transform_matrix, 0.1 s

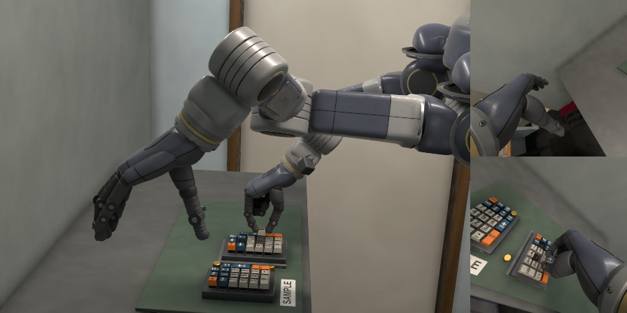R 423 -34 71, 0 0 -100, 100 -2 0, 3, tips 15 34 124, 16 61 125, 7 43 72, -10 40 64, -21 40 58. L 523 482 287, 0 0 -100, -100 0 0, 96, tips 15 12 123, 21 -106 124, 4 -106 125, -13 -107 122, -28 -104 102. Base. Camera 344 1189 607, 11 -95 -30, -99 -12 2
right matrix: 0.018 1.000 0.001 0.423 1.000 -0.018 -0.005 -0.034 -0.005 0.001 -1.000 0.071; gripper: 0.003; thumb: 0.015 0.034 0.124; index: 0.016 0.061 0.125; middle: 0.007 0.043 0.072; ring: -0.010 0.040 0.064; little: -0.021 0.040 0.058
left matrix: 0.000 -1.000 -0.003 0.523 -1.000 0.000 0.000 0.482 0.000 0.003 -1.000 0.287; gripper: 0.096; thumb: 0.015 0.012 0.123; index: 0.021 -0.106 0.124; middle: 0.004 -0.106 0.125; ring: -0.013 -0.107 0.122; little: -0.028 -0.104 0.102
base: 0.000 0.000 0.000

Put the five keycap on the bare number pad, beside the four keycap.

right matrix: -0.026 1.000 -0.001 0.426 1.000 0.026 -0.001 -0.020 -0.001 -0.001 -1.000 0.069; gripper: 0.001; thumb: 0.015 0.035 0.124; index: 0.015 0.059 0.125; middle: 0.007 0.043 0.073
left matrix: 0.000 -1.000 -0.002 0.523 -1.000 0.000 0.001 0.482 -0.001 0.002 -1.000 0.287
